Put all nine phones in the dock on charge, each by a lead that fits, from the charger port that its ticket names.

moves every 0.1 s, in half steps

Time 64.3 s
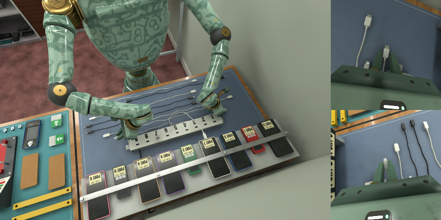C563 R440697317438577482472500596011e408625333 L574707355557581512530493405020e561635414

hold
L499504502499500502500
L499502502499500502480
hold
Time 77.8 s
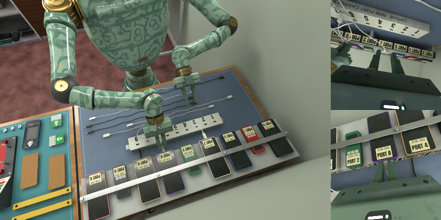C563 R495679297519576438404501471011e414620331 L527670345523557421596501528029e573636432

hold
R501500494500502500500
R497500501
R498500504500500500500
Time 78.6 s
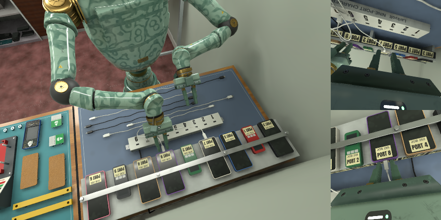C563 R495680297519577439404500471025e414620331 L527671344523558421596501528029e573636432

R499498502
hold
R496486513500500500507 L504504504504504497500
R489464535500502500500 L513512509513510493500
R485456548498506499500 L517516511521514488500
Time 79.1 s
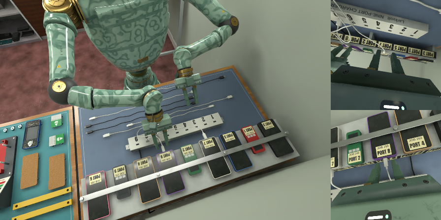C563 R494677300519577439404500471032e412619331 L528671345522559422597498526029e574634432

R482468549498510499500 L515514510525516486500
R480480544499516502500 L512512508528518485500
R477488538499520502500e510492498 L510510507528518485500
R473494531499522502500 L510510507528518485500
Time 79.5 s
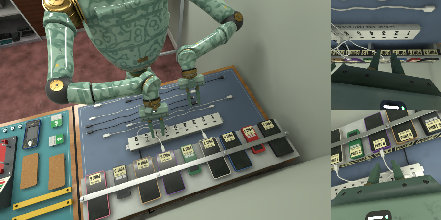C563 R489671310512576436402500482032e412617330 L532675347520572434598482510029e576629430

R470502525499526502500 L510508507528520485500
R465508521499528502500 L510508507528520485500e504468479
R463510515499528502500 L512508508528518485500
R461510512499530502500 L512508508528518485500
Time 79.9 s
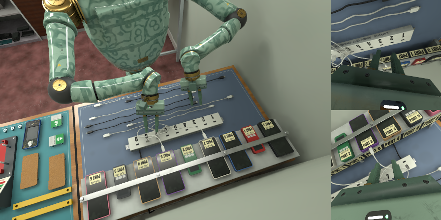C563 R481672315498576435400499502032e414618331 L534677349520582447595471490029e577622426

R458510508497530501500 L512508508528518485500
R458510508497528501500 L512508508528518485500
R458510508499528502500 L512508508527518487500
R458510508499530502500 L512508508525518486500
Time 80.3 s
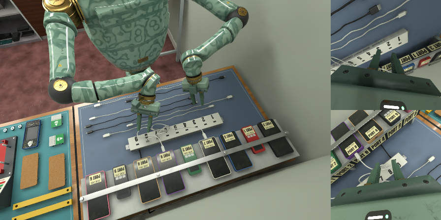C563 R472674316484575436403499524032e414618331 L537679350523590462589465470029e576619421

R458512508499530502500 L512508508526518484500
R458510508499530502500 L512506508528518485500
R459510506497530501500 L512506508528518485500
R459510506497530501500 L512504508528518485500
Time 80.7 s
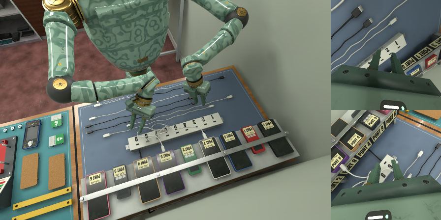C563 R463677318469574440411499545032e414615330 L539681352529593477579463451029e573616416

R458510508500528500500 L513504509528518485500
R458510508500528500500 L513506509526520484500
R458510508499530502500 L512506508526520484500
R460510509499530502500 L512506508528518485500
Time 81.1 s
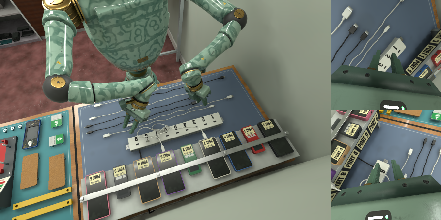C563 R454680319456573448423499564032e413613329 L542682354538592491566466433029e569614410

R460510509499528502500 L511506505526518484500
R460512509499528502500 L511508505526518484500
R460512509497530501500 L508510506526518484500
R462512508497530501500 L506512505528518485500
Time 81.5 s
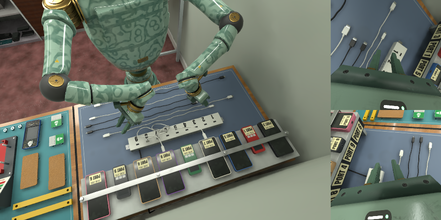C563 R445682321445572458439499579032e412611329 L545684355548587504552475418029e564614405

R464516509500528500500 L506514505528518485500
R465522507500528500500e486514502 L506514505526520484500
R465526507499526502500 L506514505526520484500
R470528507499524502500 L507516504525518486500
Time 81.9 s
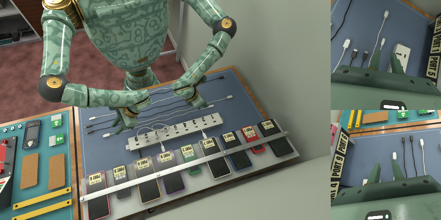C563 R437687322436571470457499590032e409613329 L546688356560579513537488408029e557616399

R472532506497524501500 L509520504522516487500
R472538506498520499500 L513528509519512489500
R470544507500512500500 L518538513513510491500
R475534505500506500500 L515534510507506495500
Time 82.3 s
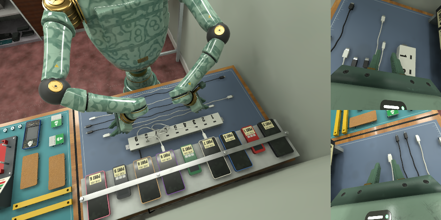C563 R431696324432571479470500595032e407618330 L549694357568571518527499404029e552621398

R489516504 L508518506
R499502502
hold
hold
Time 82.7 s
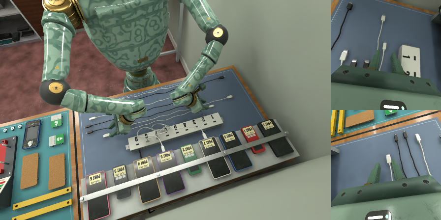C563 R430698324432571480471500596032e406619330 L550697358568571519526500403029e552623398

hold
L500498500
L498496499
hold
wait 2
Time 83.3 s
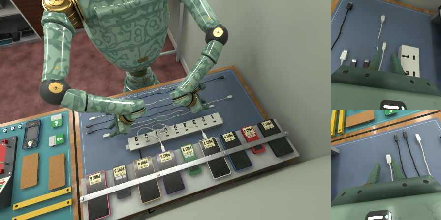C563 R430698324432571480471500596032e406619330 L550696358568571519526500404029e552623398

R486514502500500500491 L518512509500498500489
R472528502 L537526516500496500500
R470532503 L538530517500496500500
R474528503 L533528514500496500500
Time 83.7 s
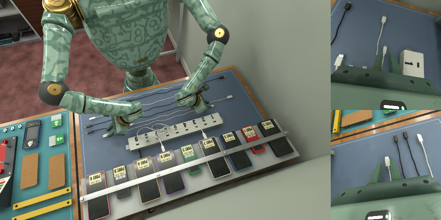C563 R425702324432571480471500596023e402622331 L556701360568571520529500404018e554626401

R482524500 L524524510
R489520499 L516522508
R494518499 L509520504
R497514501 L504516502
